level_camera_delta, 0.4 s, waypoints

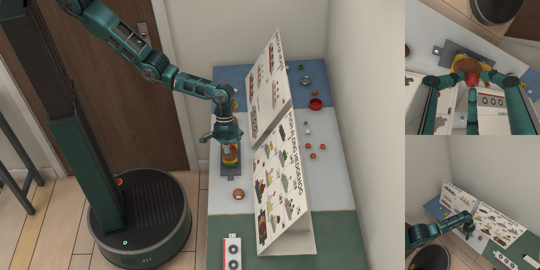R -66 1318 1152, 2 97 24, 9 -24 97, 35, tips 0 -26 152, 22 13 153, -22 13 152. Base. Camera 1417, -9 73 67, 99 12 0

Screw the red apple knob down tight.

R500500500500501500490t500505500i495497500m504498500 B500500500
